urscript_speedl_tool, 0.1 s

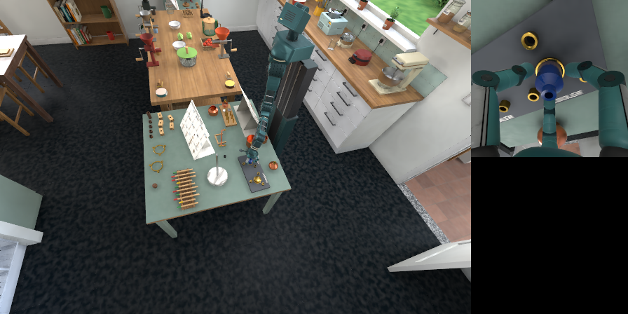R 210 1385 850, 0 100 -2, 63 1 78, 49, tips 0 -33 153, 28 16 152, -28 16 153. Base. Camera 1443, 5 84 54, 100 -6 0

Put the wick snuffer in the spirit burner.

speedl(in_tool([0.001, -0.006, -0.084, 0.02, -0.05, 0.04]), a=5)
rq_move(171)
set_thumb([0.000, 0.000, 0.000])
set_index([0.000, 0.000, 0.000])
set_middle([0.000, 0.000, 0.000])
set_base([0.000, 0.000, 0.00])
